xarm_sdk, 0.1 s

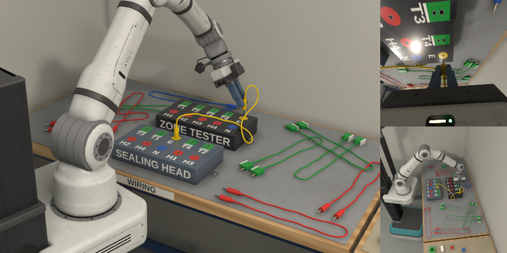R 653 29 101, 13 -52 -84, 97 25 0, 11. Base. Camera -632 -1001 805, 65 63 -43, 70 -71 2
arm.set_servo_cartesian([652.6, 28.7, 100.7, -179.8, 32.5, 104.5])
arm.set_gripper_position(88)
base.move(0.0, 0.0, 0.0)

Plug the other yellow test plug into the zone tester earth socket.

arm.set_servo_cartesian([651.8, 28.6, 94.9, -179.8, 32.5, 104.5])
arm.set_gripper_position(4)
base.move(-0.2, 0.0, 0.0)
